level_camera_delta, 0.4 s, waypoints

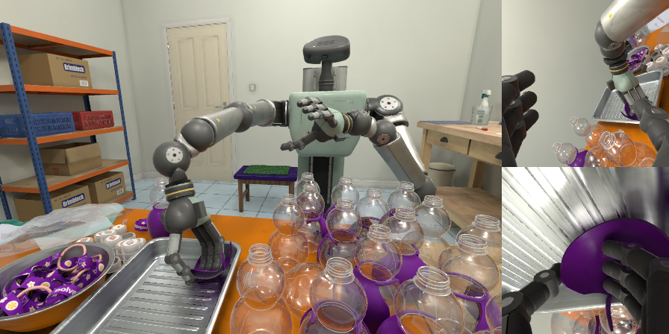R -113 325 448, 24 91 -33, 60 12 79, 36, tips 0 -28 145, 23 26 146, 0 26 147, -23 26 146. L 110 65 621, -84 1 -54, -33 78 53, 102, tips 0 61 145, 23 -59 146, 0 -59 146, -23 -59 146. Camera 1061, -1 25 97, 100 2 0

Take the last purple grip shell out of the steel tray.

R500501500500500500483t500508500i500494500m500490500r500492500 L499500500499500499501t500500500i500500500m500500500r500500500
